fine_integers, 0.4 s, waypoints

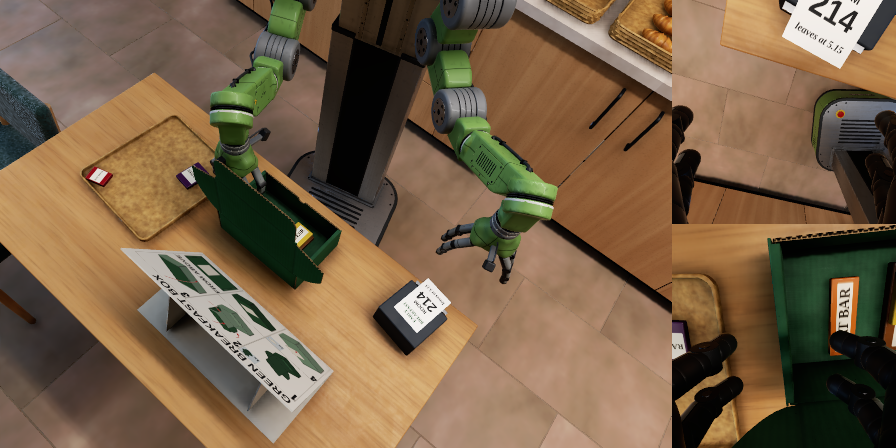R 457 -129 124, 1 0 -100, 33 95 1, 67, tips 18 -41 147, 18 41 147, -18 41 146, -18 -41 147. L 405 427 172, 0 0 -100, 0 -100 0, 126, tips 18 74 147, 18 -74 147, -18 -74 147, -18 74 147. Base. Camera 966 220 1084, -47 -10 -88, -41 90 12
45739,-12944,12374,5186,30936,69,6659,1842,-4136,14665,1842,4123,14673,-1842,4115,14647,-1842,-4100,14655,40463,42689,17215,31391,4,-36,12610,1842,7401,14657,1842,-7409,14653,-1842,-7409,14653,-1842,7409,14653,0,0,0

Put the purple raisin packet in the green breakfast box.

43174,-28885,11302,6141,30835,-80,6733,1842,-4186,14666,1842,4156,14674,-1842,4149,14649,-1842,-4174,14655,40462,42632,17251,31413,2,-30,12610,1842,7401,14657,1842,-7409,14653,-1842,-7409,14653,-1842,7409,14653,10,-1,0
